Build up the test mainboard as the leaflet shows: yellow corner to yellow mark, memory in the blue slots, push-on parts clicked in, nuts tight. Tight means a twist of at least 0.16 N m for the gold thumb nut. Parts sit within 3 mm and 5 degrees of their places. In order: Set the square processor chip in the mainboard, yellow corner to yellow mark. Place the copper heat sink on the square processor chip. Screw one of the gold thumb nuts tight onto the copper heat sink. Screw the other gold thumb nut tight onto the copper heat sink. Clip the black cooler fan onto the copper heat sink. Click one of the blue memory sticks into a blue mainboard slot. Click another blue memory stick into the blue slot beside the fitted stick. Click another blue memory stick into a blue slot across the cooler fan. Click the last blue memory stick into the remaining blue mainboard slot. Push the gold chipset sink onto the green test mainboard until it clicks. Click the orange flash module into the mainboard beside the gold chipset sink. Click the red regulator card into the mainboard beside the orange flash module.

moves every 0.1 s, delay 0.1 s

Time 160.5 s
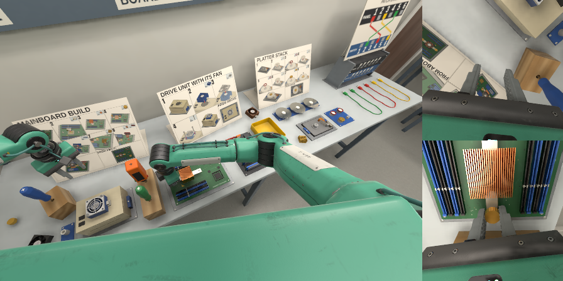C554 R460675319501600499546499411023e552615321 L372648316500600500443500418041e340560235

R502497499500551500500
R502497499500551500500
R502497499500551500500e496517483
R502497498500551500500
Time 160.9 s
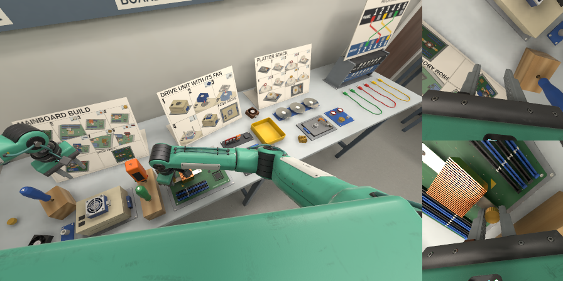C554 R460675319500600499472500404023e552624314 L372648316500600500443500418041e340560235

R501497498500551500500
R501497498500551500500
R501496498500551501500
R501496498500547501500e492514480
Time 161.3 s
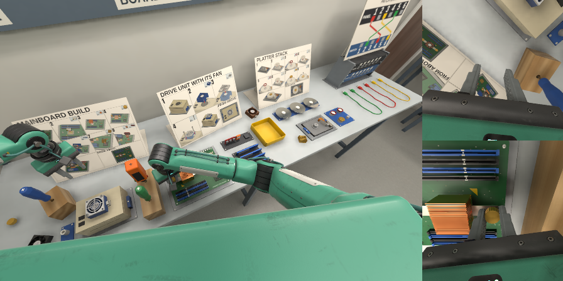C554 R460675319501600500409500459023e550634302 L372648316500600500443500418041e340560235

R501496498500529500500
R501496498500511500500
hold
hold
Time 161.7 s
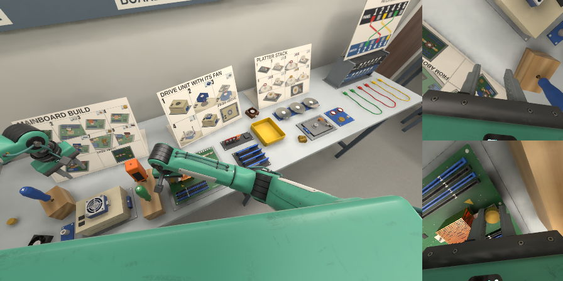C554 R460675320501600500400501494023e549636298 L372648316500600500443500418041e340560235

hold
hold
hold
R500497498
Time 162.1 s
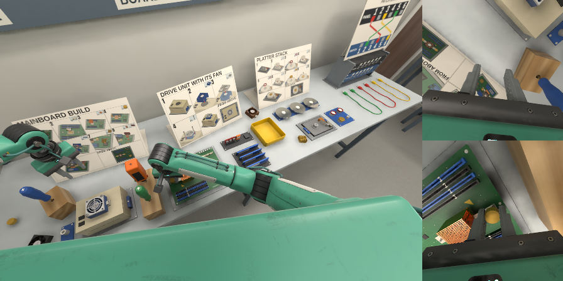C554 R460675319501600500400501495023e549636298 L372648316500600500443500418041e340560235

R500498498500495500511
R500498498500477500500
R500499499500459500500
R500500500500451500500
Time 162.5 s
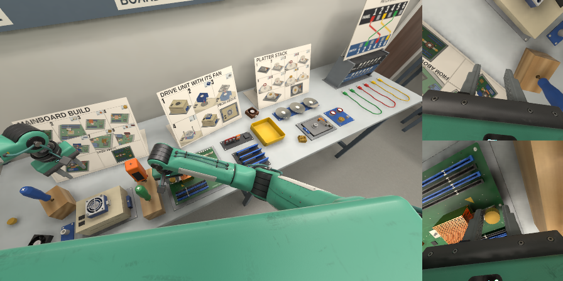C554 R460675320501600500404501472034e549635301 L372648317500600500443500418041e340560235

R501500499500449500500
R501499499500449500500
R501499499500449500500
R502500499500449500500e502478522
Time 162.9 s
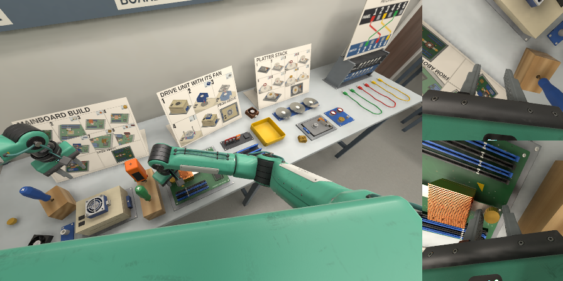C554 R460675320500600500450500414034e551627310 L372648316500600500443500418041e340560235

R502500499500449500500
R501500499500449500500
R501500499500449500500
R501499499500449500500
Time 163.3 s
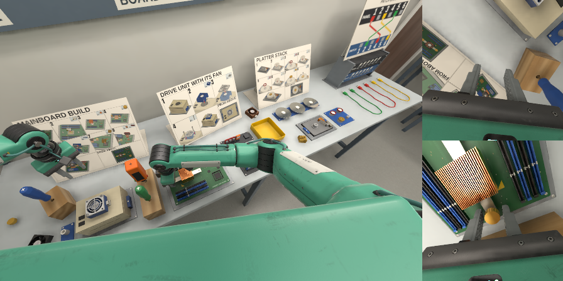C554 R460675319500600500524500403034e552619319 L372648316500600500443500418041e340560235

R501499499500449500500
R501499499500449500500
R502499499500449499500
R501499499500449499500
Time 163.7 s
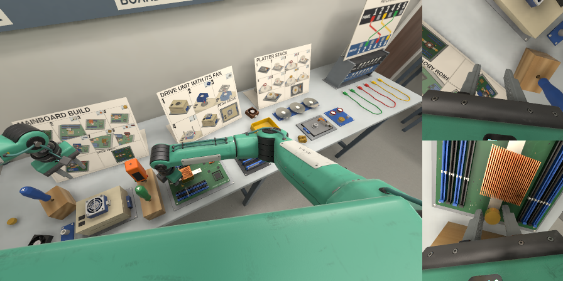C554 R460675319500600500584500446034e551610325 L372648316500600500443500418041e340560235

R501499501500450500500
R501499504501449501500
R500499508501449501500
R498499511502449501500
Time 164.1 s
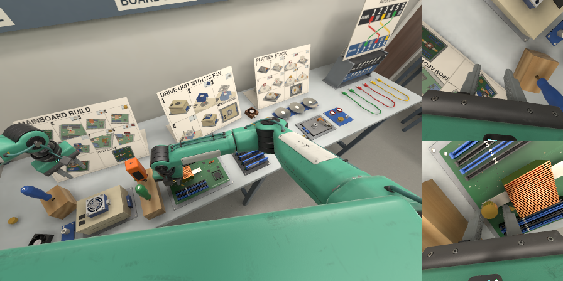C554 R460675318501600497598499519035e549604330 L371647317500600500443500418041e339560237

R496499513503448502500
R493499516503447503500
R490500518504450504500
R487500521504467506500
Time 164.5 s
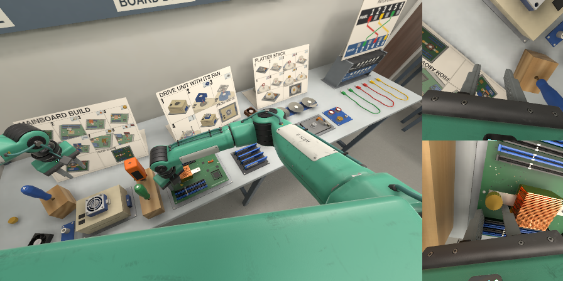C554 R460674319505600498561499579034e545595335 L370647318500600500443500418041e338561238

R502505495498499498500 B500500500
R508501487498500498500
hold
hold
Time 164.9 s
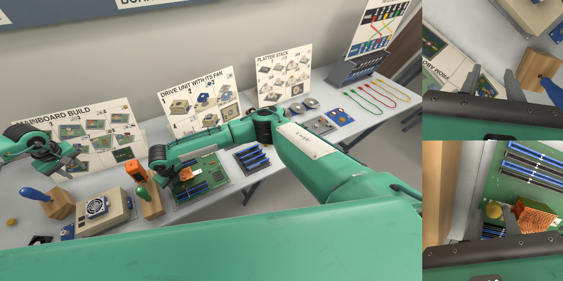C555 R463674316507600496561499580034e547595332 L372648316500600499443500418041e341560234

hold
R501501498500522499466
R501501499502545498500
R501501498503554498500
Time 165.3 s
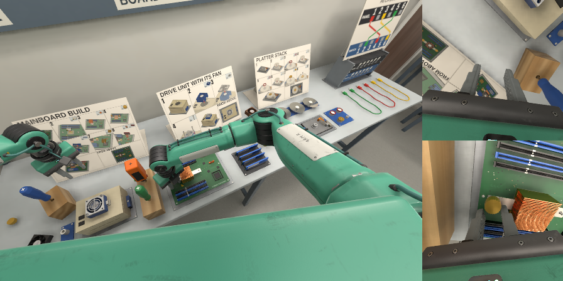C554 R463675315506600496582497557009e548598331 L372648316500600500443500418041e340560235

R500501499503555499500
R500500501503556498500e503515492
R501499501503556498500
R501499502503555498500
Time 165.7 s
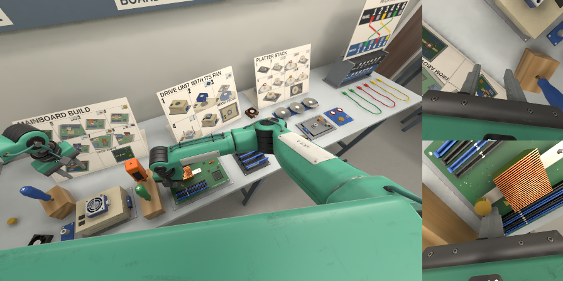C554 R462675315506600495599493490000e549604329 L372648317500600500443500418041e340560235

R502499503503555498500
R501499503504555498500
R500498502504555498500
R500498501503555498500
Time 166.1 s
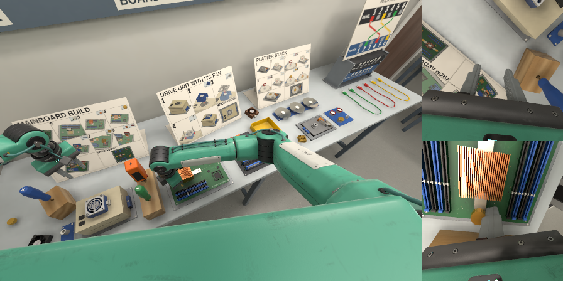C554 R463675315506600495561493421000e551611324 L372648317500600500443500418041e340560235

R500498500503555498500e499517487
R501498501504555498500
R501498502504555498500
R501498504503555498500
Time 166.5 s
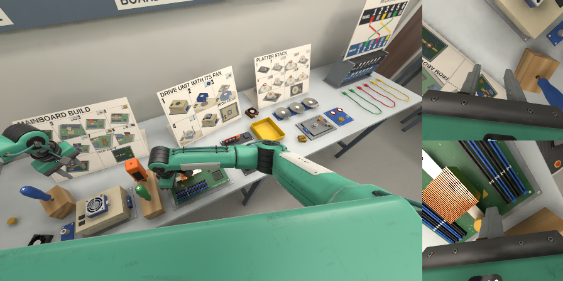C554 R463675315506600495484496401000e552620318 L372648317500600500443500418041e340560235

R501498504503554498500
R500498504504555498500e495516482
R499497502504555498500
R500497503504555498500
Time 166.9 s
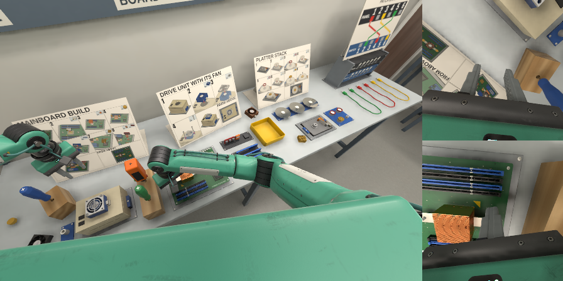C554 R463675315506600495417502444000e551628310 L371648317500600500443500418041e340560235

R500498503504551498500
R500498503503532499500
R501498503501512500500
R501498503
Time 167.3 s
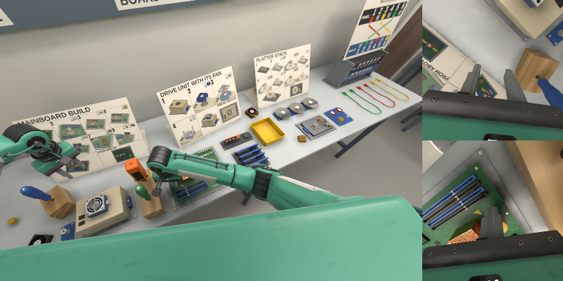C554 R463675315506600495400506499000e549635301 L372648317500600500443500418041e340560236

hold
R501497503501499501500
R502493501502497501500
R503488500502493502500
R502481500503485504500
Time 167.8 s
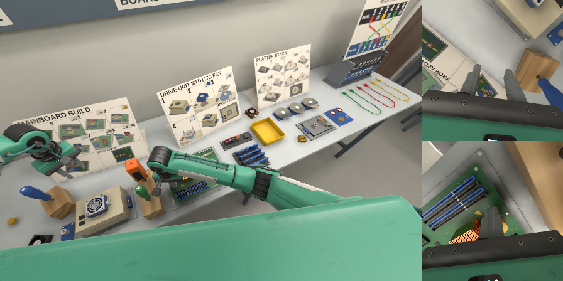C554 R463675314506600495400506498000e549635301 L372648317500600500443500418041e340560236

R501479500504477505534
R500484500503470504500e507485521
R499493501502465502500
R499498502501460500500
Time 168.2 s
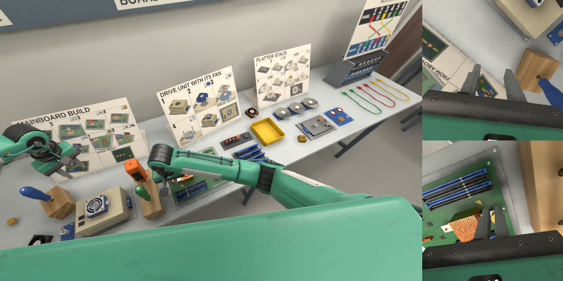C554 R463668315500600500406501467019e552631307 L372648317500600500443500418041e340560235

R500498502500456499500
R500498501500454499500
R500499501500454499500
R500499502500454499500
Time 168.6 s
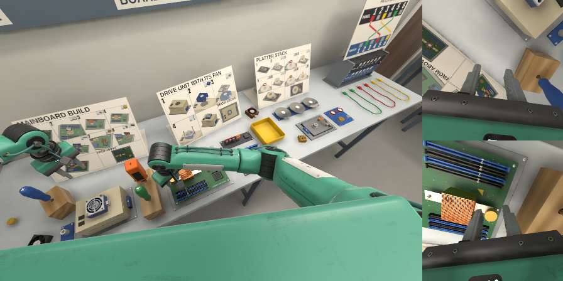C554 R462667316500600501444501417034e554623315 L372648316500600500443500418041e340560235

R500499502500454500500 L501499499
R500499502500454500500
R500499501500454499500
R500498501500453499500
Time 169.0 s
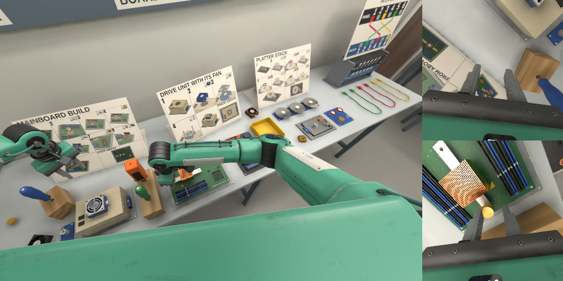C554 R461667317500600501510501400034e554614322 L372648316500600500443500418041e340560235

R500499501500453500500e496478514
R500499502500454500500
R500499502501454499500
R500499502501454499500
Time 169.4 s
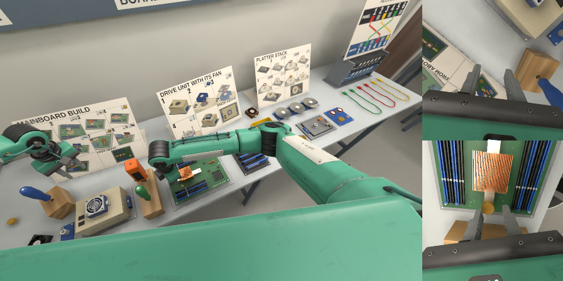C554 R461667318500600501577501437034e552603329 L372648316500600500443500418041e340560235

R500500501500454500500
R501500501500454500500
R501499501500454499500
R500499502500454499500
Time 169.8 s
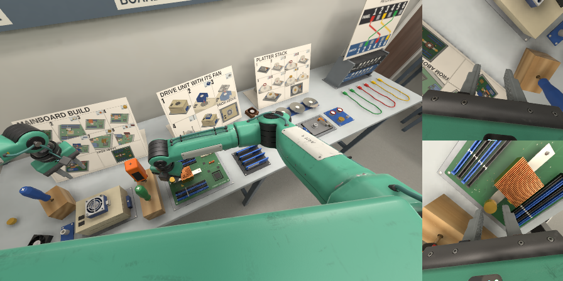C554 R460667319500600501600500492034e551598332 L372648316500600500443500418041e340560235

R500500502500454499500
R500500501500454500500
R500499501500456500500
R500499501500464500500
